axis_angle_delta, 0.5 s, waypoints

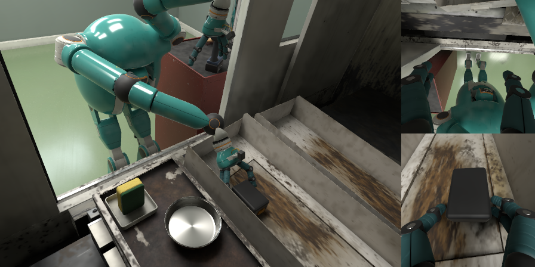R 817 7 901, 76 1 -65, 1 -100 -1, 83, tips 0 -51 145, 12 49 146, -12 49 147. L 454 116 1181, -11 0 -99, 0 -100 0, 126, tips 0 75 145, 12 -74 147, -12 -74 147. Camera 1091 -496 1567, -54 54 -64, 63 77 12

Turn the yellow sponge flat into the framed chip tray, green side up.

right position: -9.1 -3.0 14.9; rotation: -0.01 0.99 -0.14 12.3; gripper: 8.4; thumb: 0.0 -0.1 0.0; index: 0.0 0.0 0.0; middle: 0.0 0.1 -0.1
left position: 0.0 -0.1 0.0; rotation: 0.27 -0.96 0.08 0.1
